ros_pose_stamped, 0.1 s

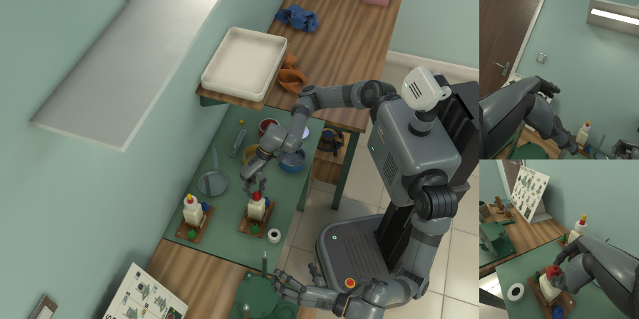R 558 -46 170, -10 43 -90, 99 4 -9, 8, tips 16 30 123, 25 64 124, 6 45 63, -14 43 56. L 525 332 338, 32 -89 -31, -91 -20 -36, 96, tips 17 13 122, 29 -106 124, 6 -107 125, -18 -107 121. Base. Camera 733 793 1564, -9 -58 -81, -98 19 -3
right_pose: {position: {x: 0.5577, y: -0.0461, z: 0.1703}, orientation: {x: -0.683, y: -0.694, z: -0.121, w: 0.192}}
right_gripper: {position: 0.0081}
right_thumb: {thumb_x: 0.0164, thumb_y: 0.0299, thumb_z: 0.1235}
right_index: {index_x: 0.0251, index_y: 0.0641, index_z: 0.1243}
right_middle: {middle_x: 0.0056, middle_y: 0.0449, middle_z: 0.0634}
right_ring: {ring_x: -0.0136, ring_y: 0.0431, ring_z: 0.0562}
left_pose: {position: {x: 0.5251, y: 0.3316, z: 0.3376}, orientation: {x: 0.561, y: -0.585, z: 0.535, w: 0.239}}
left_gripper: {position: 0.0960}
left_thumb: {thumb_x: 0.0168, thumb_y: 0.0126, thumb_z: 0.1220}
left_index: {index_x: 0.0291, index_y: -0.1059, index_z: 0.1235}
left_middle: {middle_x: 0.0056, middle_y: -0.1069, middle_z: 0.1246}
left_ring: {ring_x: -0.0180, ring_y: -0.1070, ring_z: 0.1210}
base: {forward: 0.0000, left: 0.0000, turn_left: 0.000}

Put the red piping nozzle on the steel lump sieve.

right_pose: {position: {x: 0.5576, y: -0.0470, z: 0.1751}, orientation: {x: -0.680, y: -0.697, z: -0.120, w: 0.192}}
right_gripper: {position: 0.0102}
right_thumb: {thumb_x: 0.0164, thumb_y: 0.0279, thumb_z: 0.1235}
right_index: {index_x: 0.0251, index_y: 0.0661, index_z: 0.1243}
right_middle: {middle_x: 0.0056, middle_y: 0.0450, middle_z: 0.0635}
right_ring: {ring_x: -0.0135, ring_y: 0.0431, ring_z: 0.0561}
left_pose: {position: {x: 0.5251, y: 0.3315, z: 0.3376}, orientation: {x: 0.561, y: -0.585, z: 0.535, w: 0.239}}
